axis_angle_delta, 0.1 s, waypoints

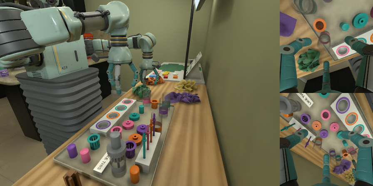R 488 -105 257, -1 0 -100, -30 95 0, 86, tips 0 -56 147, 42 24 147, -42 24 147. L 497 192 174, 0 0 -100, 1 -100 0, 86, tips 0 56 147, 42 -24 147, -42 -24 147. Base. Camera 739 -537 431, -35 85 -39, 93 37 -2

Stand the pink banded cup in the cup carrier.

right position: 7.6 3.6 -2.8; rotation: 0.02 -0.06 1.00 8.8; gripper: 7.1; thumb: 0.0 1.1 0.0; index: -0.6 -0.3 0.0; middle: 0.6 -0.3 0.0
left position: -1.0 1.7 -2.6; rotation: -0.13 0.28 -0.95 0.5; gripper: 7.1; thumb: 0.0 -1.1 0.0; index: -0.6 0.3 0.0; middle: 0.6 0.3 0.0
base: 0.0 0.0 0.0
